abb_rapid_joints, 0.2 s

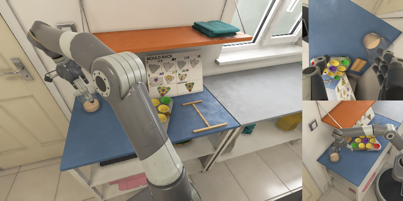R joints -6 30 17 65 -55 109 -18, 662 118 985, 2 -20 -98, 100 9 0, 136, tips 0 -81 176, 30 78 178, 0 79 178, -30 78 178. Torso joints 544. Base. Head -31 42. Camera 12 114 1420, 63 -38 -67, -52 -86 0
MoveAbsJ [-5.7,30.5,17.3,64.5,-54.6,108.5,-18.3], vmax, fine, tool0;
g_MoveTo 136.4;
Set_thumb [0.0,-80.9,176.4];
Set_index [30.3,78.4,178.2];
Set_middle [0.0,78.7,178.4];
Set_ring [-30.3,78.5,178.4];
Set_torso [543.8];
Set_base [0.0,0.0,0.0];
Set_head [-31.1,42.2];

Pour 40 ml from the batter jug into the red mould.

MoveAbsJ [-6.0,36.3,18.3,58.9,-56.3,104.0,-29.4], vmax, fine, tool0;
g_MoveTo 137.0;
Set_thumb [0.0,-81.4,176.2];
Set_index [30.3,77.8,178.2];
Set_middle [0.0,79.0,178.4];
Set_ring [-30.3,78.4,178.0];
Set_head [-31.0,42.2];
